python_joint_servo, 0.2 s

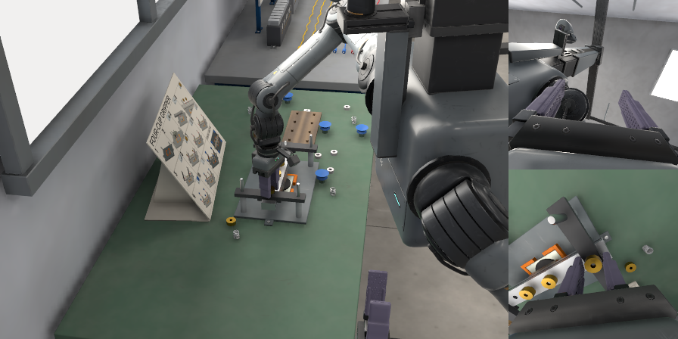R joints 26 92 -63 110 -54 -10 140, 278 -515 95, 0 0 -100, 58 82 0, 34. L joints -42 8 16 133 7 95 25, 176 293 479, -10 -30 95, 20 93 32, 94. Torso joints 567. Base. Camera 378 992 1191, -3 -83 -56, -100 7 -4
right.servo_j([0.450, 1.605, -1.104, 1.915, -0.934, -0.178, 2.447])
right.gripper.move(0.034)
left.servo_j([-0.736, 0.144, 0.274, 2.321, 0.125, 1.654, 0.432])
left.gripper.move(0.094)
torso.move(0.567)
base.move(0.000, 0.000, 0.000)

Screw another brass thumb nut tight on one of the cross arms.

right.servo_j([0.437, 1.605, -1.091, 1.914, -0.934, -0.176, 1.978])
